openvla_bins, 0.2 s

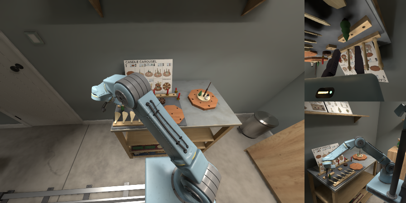R -249 2 755, 23 25 94, -89 -34 31, 38. Base. Camera 661, 0 -68 -73

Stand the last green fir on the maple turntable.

128 128 128 128 128 128 134 128 128 128
